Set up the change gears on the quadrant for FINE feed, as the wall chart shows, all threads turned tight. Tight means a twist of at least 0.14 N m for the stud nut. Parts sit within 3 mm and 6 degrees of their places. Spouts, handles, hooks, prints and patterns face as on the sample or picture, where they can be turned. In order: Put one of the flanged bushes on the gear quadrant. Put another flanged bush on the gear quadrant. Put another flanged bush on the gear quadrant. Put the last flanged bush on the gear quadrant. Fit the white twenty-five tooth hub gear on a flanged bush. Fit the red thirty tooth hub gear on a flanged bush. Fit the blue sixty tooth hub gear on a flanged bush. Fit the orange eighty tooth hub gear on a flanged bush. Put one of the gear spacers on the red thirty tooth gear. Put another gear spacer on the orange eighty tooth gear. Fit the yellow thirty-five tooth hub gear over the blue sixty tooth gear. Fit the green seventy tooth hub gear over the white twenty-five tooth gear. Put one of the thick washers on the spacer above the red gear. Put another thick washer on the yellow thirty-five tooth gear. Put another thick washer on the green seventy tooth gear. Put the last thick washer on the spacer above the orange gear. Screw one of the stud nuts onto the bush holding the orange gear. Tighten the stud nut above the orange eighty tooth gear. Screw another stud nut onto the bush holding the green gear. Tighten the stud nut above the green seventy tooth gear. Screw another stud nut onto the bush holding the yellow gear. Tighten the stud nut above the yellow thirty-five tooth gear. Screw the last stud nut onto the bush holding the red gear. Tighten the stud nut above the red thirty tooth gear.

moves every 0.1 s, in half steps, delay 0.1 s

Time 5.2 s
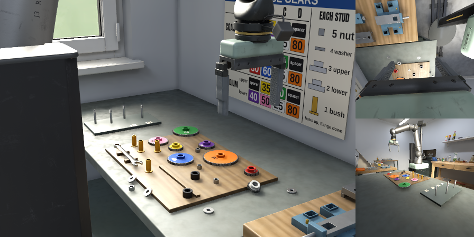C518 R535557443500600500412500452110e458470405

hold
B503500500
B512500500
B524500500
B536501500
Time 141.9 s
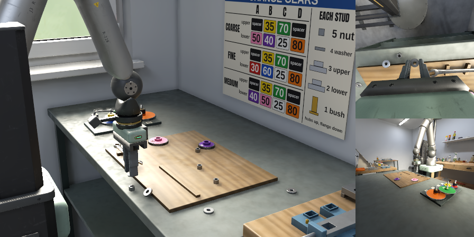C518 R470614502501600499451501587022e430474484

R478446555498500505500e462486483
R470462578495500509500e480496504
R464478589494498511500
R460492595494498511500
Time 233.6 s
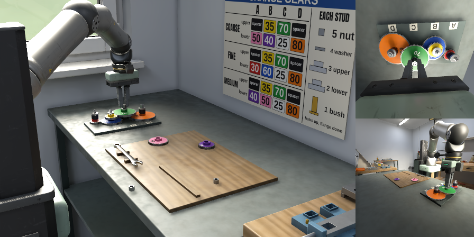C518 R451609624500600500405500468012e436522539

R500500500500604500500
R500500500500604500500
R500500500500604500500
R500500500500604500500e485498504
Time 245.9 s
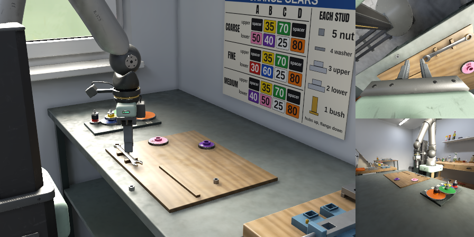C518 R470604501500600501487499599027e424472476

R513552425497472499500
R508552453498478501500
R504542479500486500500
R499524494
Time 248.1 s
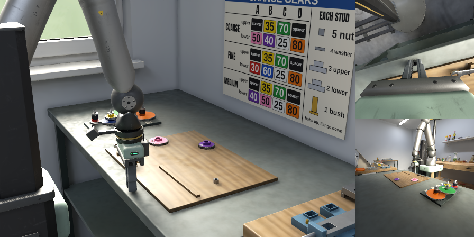C518 R472623490500600500471500596012e442479482

R500482500
R499466503500498500500
R499450507500496500500
R495442519500490500500
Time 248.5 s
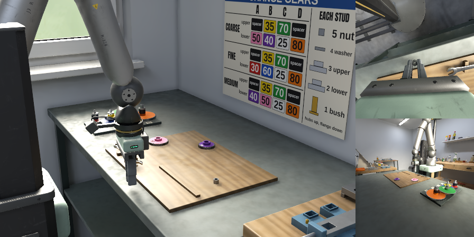C518 R472615491500600500469500595012e434475479

R492440536500482500500
R486448554498474501500
R483462568500468500500
R482476575500464500500
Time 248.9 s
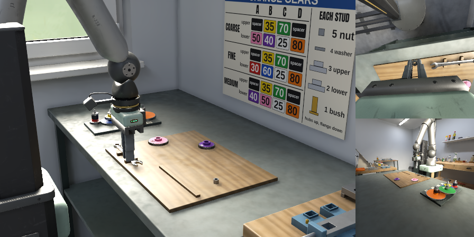C518 R469604502500600500452501588012e424471476

R481484578501464502500
R480492580501462502500
R478498581500462500500
R478500581500462500500
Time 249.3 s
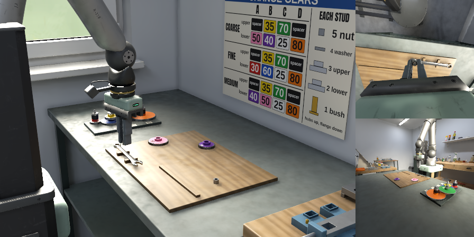C518 R464602520500600499429501570012e423472481

R480502580502462499500
R482500580503462501500e515512530
R480500580501462502500e516514532
R481500582500462500500e514516538
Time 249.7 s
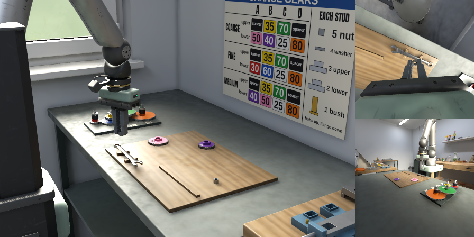C518 R460602537500600500411500546012e426475489

R478500581500462500500
R482500580502462499500
R482500580502462499500
R480500580500462500500
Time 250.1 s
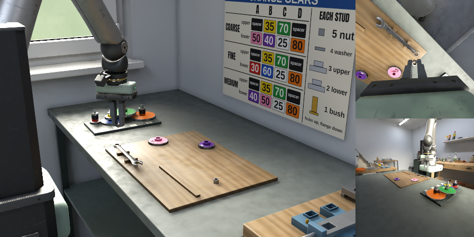C518 R455602556500600500402500518012e428479498

R478500581500462500500
R480500580502462499500
R480500580503462501500
R482500580500462500500
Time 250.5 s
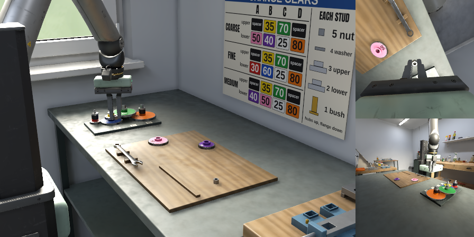C518 R451602573500600500401500489012e430485507

R480502580500462500500
R478502581500462500500
R480502580500464500500
R480502580502464499500
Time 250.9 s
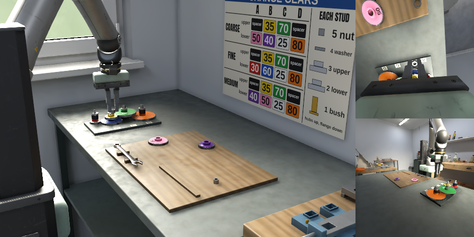C518 R446602591500600499408500461012e432493518

R480504580503462501500
R482506571501466502500
R485508561500474500500
R488506544502482499500
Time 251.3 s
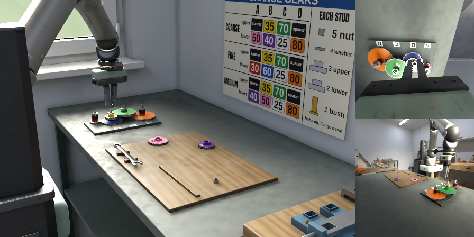C518 R442603607500600499421500439012e432503528

R494508527502488499500
R498506512500494500500
R498502505500498500500
hold
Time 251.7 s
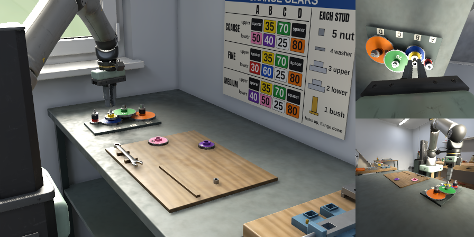C518 R441604611500600500425500434012e432506530

hold
hold
R502504499
R500506500
R499510498
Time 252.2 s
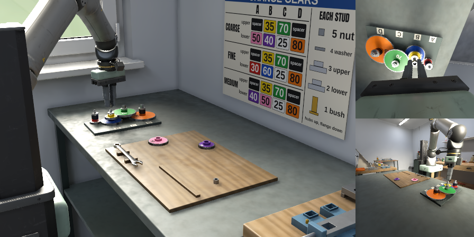C518 R441605611500600500425500434012e432506530

R499510498
R500510500
R500510500
R500512500
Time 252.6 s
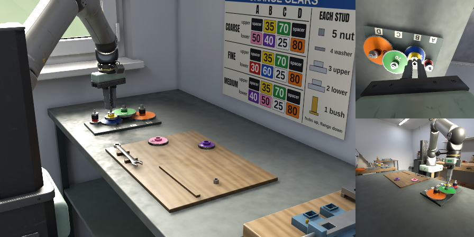C518 R441607611500600500425500434012e432507531

R500510500
R500506500
hold
hold
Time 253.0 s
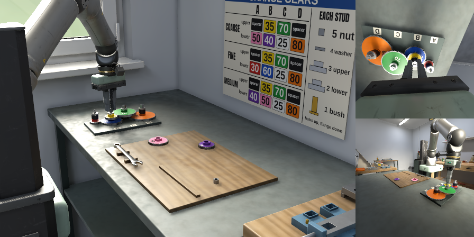C518 R441609611500600500425500434012e433508532

R500502500500520500500
R500502500500546500500
R500502500500572500500
R500502500500590500500e480498504
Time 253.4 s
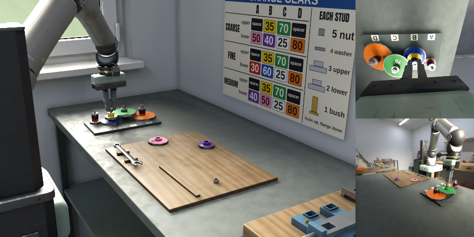C518 R441609611500600500408500462012e430507532

R500502500500598500500
R500502500500602500500
R500502500500602500500
R500502500500602500500
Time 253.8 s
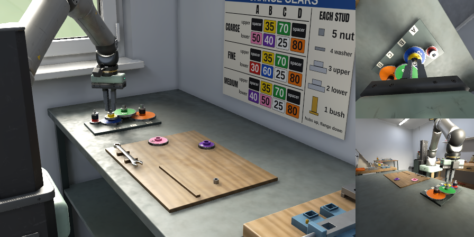C518 R441609611500600500407500536012e424507533

R500502500499600498500
R500502500499600498500
R500502500500600500500
R500502500500598500500
